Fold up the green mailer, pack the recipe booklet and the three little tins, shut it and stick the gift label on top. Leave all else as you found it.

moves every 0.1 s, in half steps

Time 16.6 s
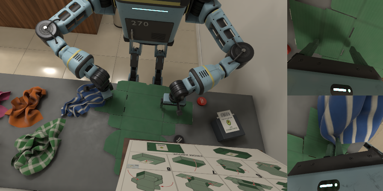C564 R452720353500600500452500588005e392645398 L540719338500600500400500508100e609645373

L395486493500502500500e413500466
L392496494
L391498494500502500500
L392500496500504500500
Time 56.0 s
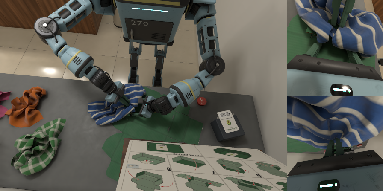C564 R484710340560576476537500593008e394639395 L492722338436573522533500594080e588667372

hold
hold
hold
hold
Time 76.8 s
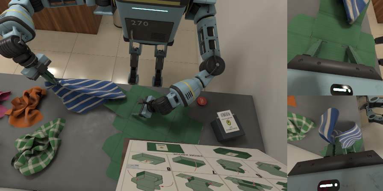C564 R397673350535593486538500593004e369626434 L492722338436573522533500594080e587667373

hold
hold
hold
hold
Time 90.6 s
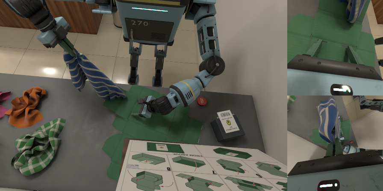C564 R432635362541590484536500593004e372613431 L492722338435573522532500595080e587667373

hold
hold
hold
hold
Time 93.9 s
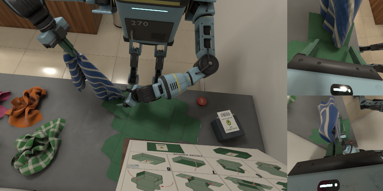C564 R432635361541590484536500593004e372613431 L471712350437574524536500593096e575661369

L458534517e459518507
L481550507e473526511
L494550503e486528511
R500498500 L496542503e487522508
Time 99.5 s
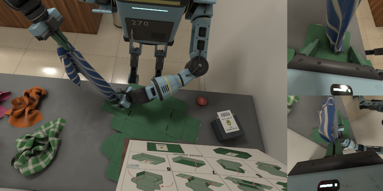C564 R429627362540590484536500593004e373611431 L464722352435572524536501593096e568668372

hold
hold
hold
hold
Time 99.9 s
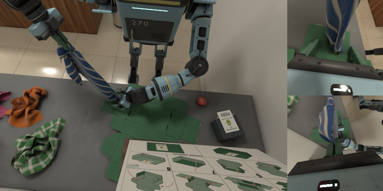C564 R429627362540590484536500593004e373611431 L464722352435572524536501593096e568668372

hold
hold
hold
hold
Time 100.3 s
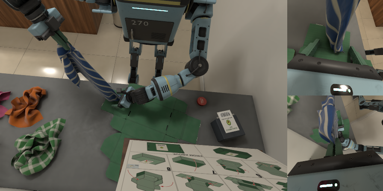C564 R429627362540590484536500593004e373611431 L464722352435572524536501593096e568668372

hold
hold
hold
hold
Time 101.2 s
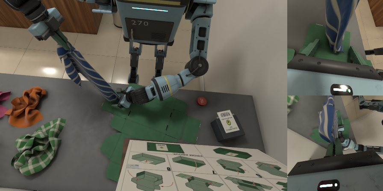C564 R429627362540590484536500593004e373611431 L464722352435572525536501593096e568668372

hold
hold
hold
hold
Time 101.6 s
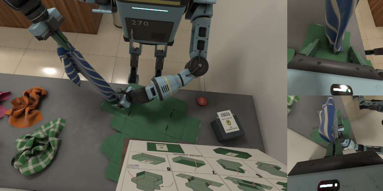C564 R429627362540590484536500593004e373611431 L464722352435572525536501593096e568668372

hold
hold
hold
hold
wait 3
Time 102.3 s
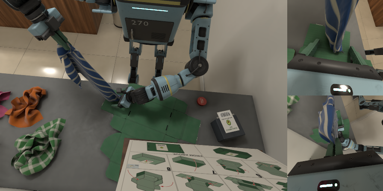C564 R429627362540590484536500593004e373611431 L464722352435572525536501593096e568668372

hold
hold
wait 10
R495494497
R489480498
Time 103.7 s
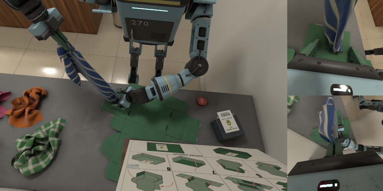C564 R429626363540590484536500593004e373611431 L464722352435572525536501593096e568668372

R484466499
R486472498500500498500
hold
hold
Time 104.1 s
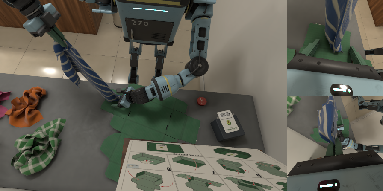C564 R427623363541590484536500593004e373610431 L464722353435572525536501593096e568668372

hold
hold
hold
hold
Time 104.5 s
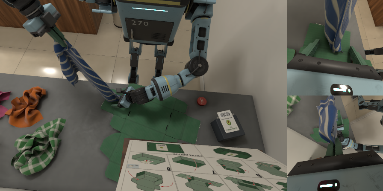C564 R427623363541590484536500593004e373610431 L464722353435572525537501593096e568668372

hold
hold
hold
hold
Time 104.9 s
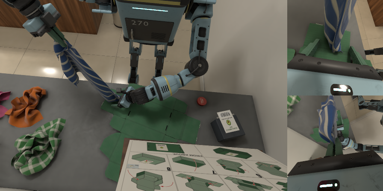C564 R427623363541590484536500593004e373610431 L464722353435572525537501593096e568668372

hold
L508544497
hold
hold
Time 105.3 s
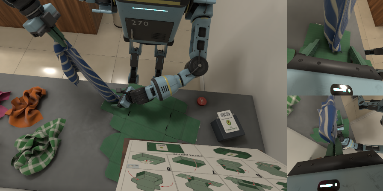C564 R427623363541590484536500593004e373610431 L464722353435572525537501593096e568668372

hold
hold
L508544497498498490500
hold
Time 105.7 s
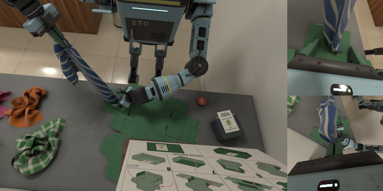C564 R427623363541590484536500593004e373610431 L464722353435572525537500593096e568668372

R491482497
R486468500
R486466500e505482503
hold
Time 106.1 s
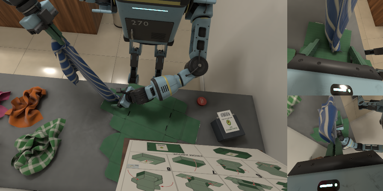C564 R426620363541590484536500593004e373609431 L464722352435572525537501593096e568668372

R491484497
hold
hold
R494486499
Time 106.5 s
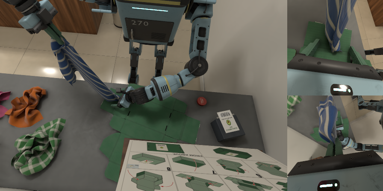C564 R426620363541590484536500593004e373608431 L464722352435572525537501593096e568668372

hold
hold
hold
hold
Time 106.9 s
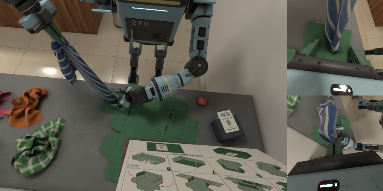C564 R426620363541590484536500593004e373608431 L464722352435572525537501593096e568668372

hold
hold
hold
hold
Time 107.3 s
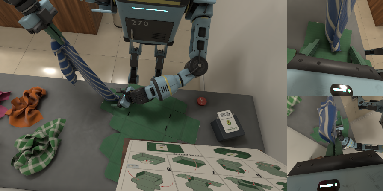C564 R426620363541590484536500593004e373608431 L464722352435572525537501593096e568668372

hold
hold
hold
hold
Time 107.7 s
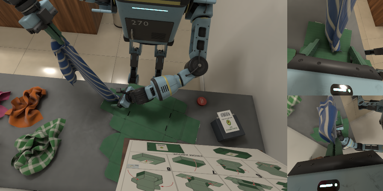C564 R426620363541590484536500593004e373608431 L464722352435572525537501593096e568668372

hold
R489476498 L510548496
R486470498 L510552496
R488472500
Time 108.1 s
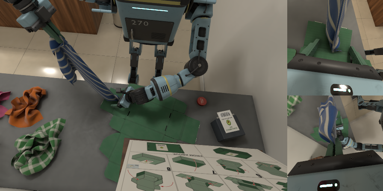C564 R425618363541590485536500593004e374608431 L464722352435571525537501593096e567668372

hold
hold
hold
hold
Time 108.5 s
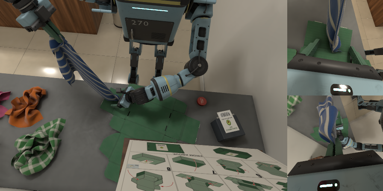C564 R425618363541590485536500593004e374607431 L464722352434571525537501593096e567668372

hold
hold
hold
hold
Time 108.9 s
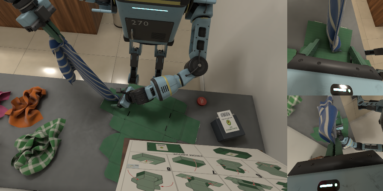C564 R425618363541590485536500593004e374607431 L464722352434571525537501593096e567668372

hold
hold
hold
hold
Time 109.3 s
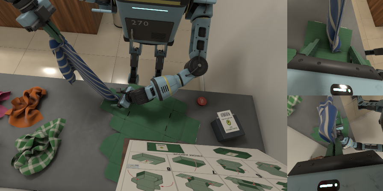C564 R425618363541590485536500593004e374607431 L464722352434571525537501593096e567668372

hold
hold
hold
hold
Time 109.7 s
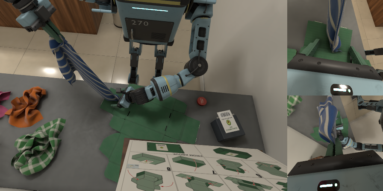C564 R425618363541590485536500593004e374607431 L464722352434571525537501593096e567668372

hold
hold
hold
hold
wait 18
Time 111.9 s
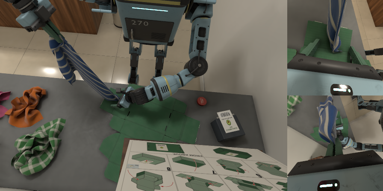C564 R425618363541590485536500593004e374607431 L463722352434571525537501593096e567668372

hold
hold
hold
hold
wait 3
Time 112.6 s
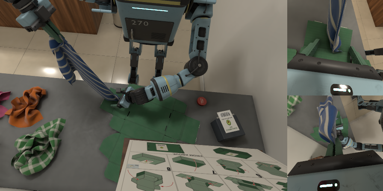C564 R425618363541590485536500593004e374607431 L463722352434571525537501593096e567668372

hold
hold
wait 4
R488472498
R484464501
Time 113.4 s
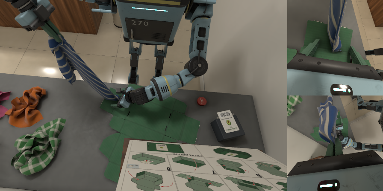C564 R425617363541590485536499593004e374607431 L463721352434571525537501593096e567668372

R486468500
R488474500
hold
hold
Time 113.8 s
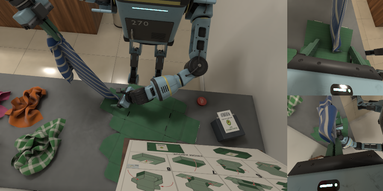C564 R424616364541590485536499593004e374607431 L463721352434571525537501593096e567668372

hold
hold
hold
hold
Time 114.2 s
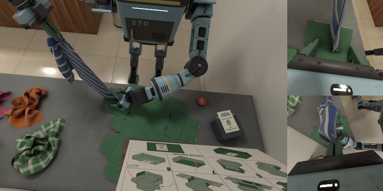C564 R424616364541590485536499593004e374607431 L463721352434571525536501593096e567668372

hold
hold
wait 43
R486468500
R482460501
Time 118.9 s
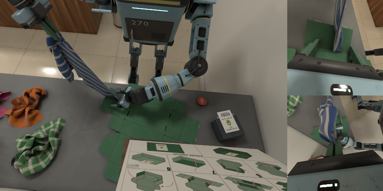C564 R423614364541590485536499593004e374606431 L463721352434571525536501593096e567668372

R484462501
hold
hold
hold
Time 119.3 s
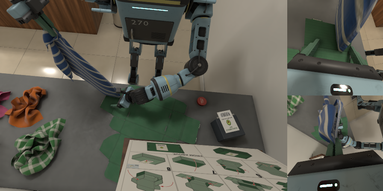C564 R422611364541590484536500593004e374605431 L463721352434571524536502593096e567668372

L512556502
hold
hold
hold
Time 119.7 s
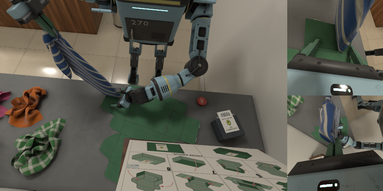C564 R422611364541590484536500593004e375605431 L463721352434571524536502593096e568668372

hold
hold
hold
hold
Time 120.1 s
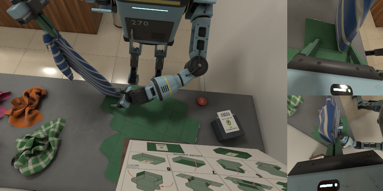C564 R422611364541590484536500593004e375605430 L463721352434571524536501593096e568668372

hold
hold
hold
hold
